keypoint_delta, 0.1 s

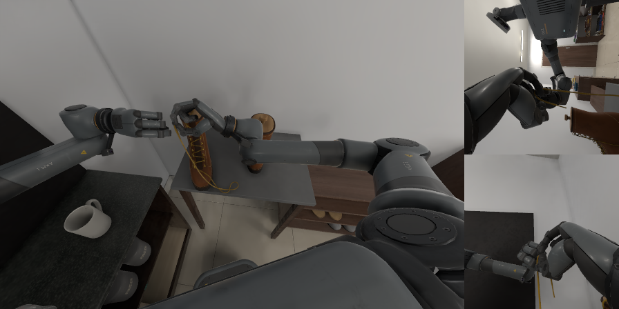R -154 257 321, -92 18 -34, -33 -83 44, 0, tips 17 39 108, 24 50 109, 6 45 65, -13 42 58. L -173 283 334, 83 37 41, -56 52 65, 4, tips 18 -32 107, 25 -61 109, 6 -44 75, -13 -41 66. Base. Camera 629, 0 76 65, 100 0 0

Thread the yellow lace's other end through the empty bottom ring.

R500500500502504498499496502t501504499i500496498m500500500r500500500 L500500500497502503502498497t500500500i500500500m500499500r500500500 B500500500
